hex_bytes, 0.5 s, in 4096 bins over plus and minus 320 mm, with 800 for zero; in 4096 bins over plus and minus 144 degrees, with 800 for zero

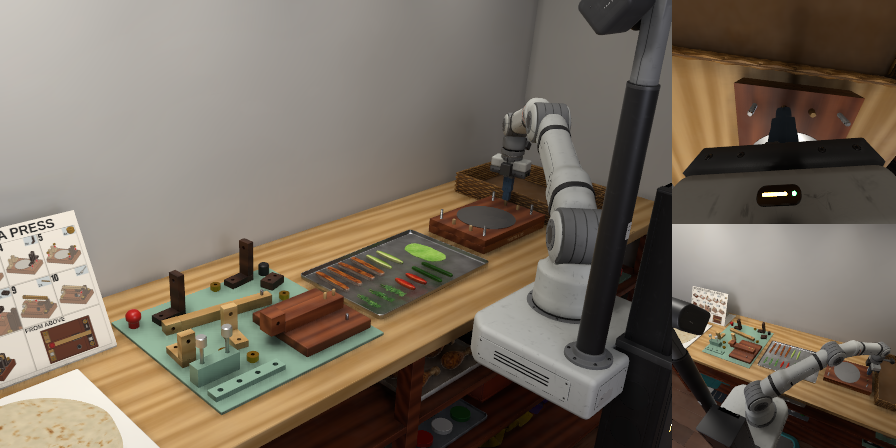R 554 814 2148, 0 100 0, 82 0 -57, 0. Base. Camera 890, 2 40 92, 100 -4 0

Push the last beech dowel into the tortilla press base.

7FA7FD7CF800800800FFF800800800
